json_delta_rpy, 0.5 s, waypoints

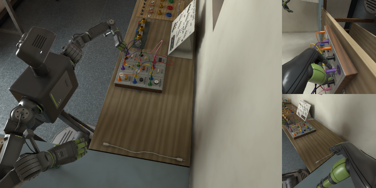R 321 -279 378, -31 38 -87, 77 64 1, 96, tips 15 -12 123, 21 106 124, 4 106 125, -13 107 122, -28 104 102. L 207 621 70, 75 7 -66, -16 98 -7, 1, tips 15 -35 124, 16 -58 125, 7 -44 66, -10 -42 58, -21 -41 53. Base. Camera 698 -531 1247, -18 56 -81, 94 33 2

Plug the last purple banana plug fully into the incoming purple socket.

{"right": {"position": {"x": 0.0, "y": 0.1, "z": 0.0}, "thumb": {"thumb_x": 0.0, "thumb_y": 0.1, "thumb_z": 0.0}, "index": {"index_x": 0.0, "index_y": -0.1, "index_z": 0.0}}, "left": {"position": {"x": -0.5, "y": -0.7, "z": -1.5}, "rotation": {"roll": -0.1, "pitch": 0.1, "yaw": 0.0}, "grip": 0.00, "thumb": {"thumb_x": 1.5, "thumb_y": -7.5, "thumb_z": -2.3}, "index": {"index_x": 0.4, "index_y": 6.4, "index_z": -1.4}, "middle": {"middle_x": 0.0, "middle_y": -1.0, "middle_z": -1.0}, "ring": {"ring_x": -0.1, "ring_y": 0.0, "ring_z": -0.4}, "little": {"little_x": 0.0, "little_y": 0.2, "little_z": -0.8}}, "base": {"forward": -0.1, "left": 0.2, "turn_left": 0.0}}
